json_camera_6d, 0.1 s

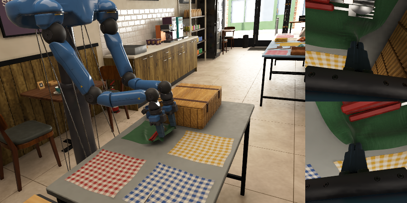R 48 178 1251, 23 94 25, 49 -34 80, 2. L 120 130 1367, 23 94 25, 49 -34 80, 2. Base. Camera 1451, -7 -94 -34
{"right": {"position": [0.048, 0.178, 1.251], "rotation": [-0.838, 0.063, 0.541, 0.493, -0.335, 0.803], "gripper": 0.002}, "left": {"position": [0.120, 0.130, 1.367], "rotation": [-0.838, 0.062, 0.542, 0.494, -0.337, 0.802], "gripper": 0.002}, "base": [0.000, 0.000, 0.000]}

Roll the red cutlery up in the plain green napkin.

{"right": {"position": [0.038, 0.168, 1.253], "rotation": [-0.821, 0.126, 0.557, 0.493, -0.336, 0.802], "gripper": 0.000}, "left": {"position": [0.110, 0.121, 1.369], "rotation": [-0.821, 0.123, 0.557, 0.494, -0.335, 0.802], "gripper": 0.000}, "base": [0.000, 0.000, 0.000]}
